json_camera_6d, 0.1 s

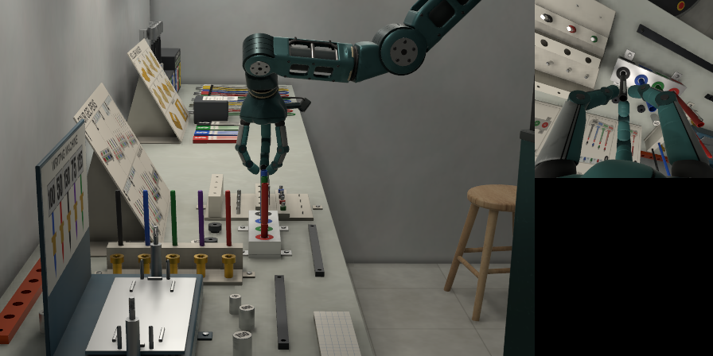R -8 -24 1794, -1 97 25, -11 24 -96, 17, tips 0 -17 153, 14 8 153, -14 8 152. Base. Camera 564, 1 -97 -25
{"arm": {"position": [-0.008, -0.024, 1.794], "rotation": [0.994, 0.034, -0.102, -0.107, 0.245, -0.964], "gripper": 0.017, "thumb": [0.000, -0.017, 0.153], "index": [0.014, 0.008, 0.153], "middle": [-0.014, 0.008, 0.152]}, "base": [0.000, 0.000, 0.000]}

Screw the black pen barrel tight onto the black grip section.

{"arm": {"position": [-0.008, -0.024, 1.795], "rotation": [0.904, -0.102, 0.416, 0.428, 0.227, -0.875], "gripper": 0.022, "thumb": [0.000, -0.020, 0.153], "index": [0.016, 0.009, 0.153], "middle": [-0.017, 0.009, 0.152]}, "base": [0.000, 0.000, 0.000]}
